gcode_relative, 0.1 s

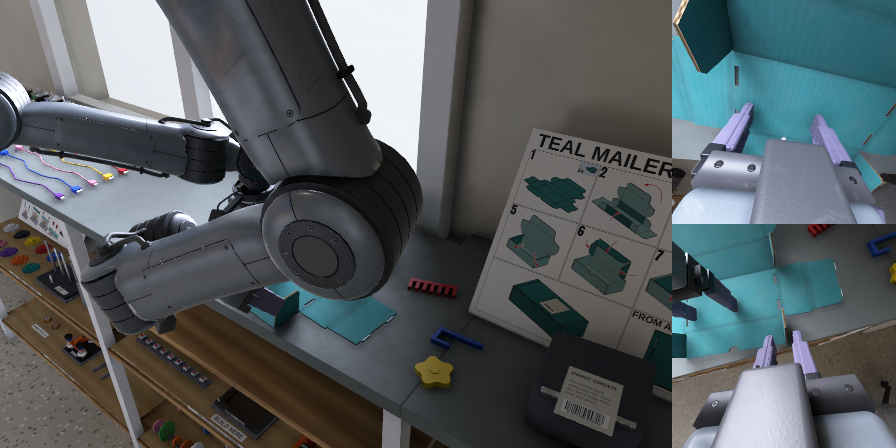R 253 -120 66, 64 -5 -77, -9 -100 0, 26. L 369 14 15, 0 0 -100, -7 -100 0, 83. Base. Camera -153 -593 565, 66 54 -52, 63 -78 -2

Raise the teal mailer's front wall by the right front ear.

T1 G91 G1 X2.4 Y-0.5 Z-7.9 A-0.1 B-2.0 C-0.2 S26.0
T2 G91 G1 X0.0 Y0.0 Z0.0 A0.0 B0.0 C0.0 S83.6
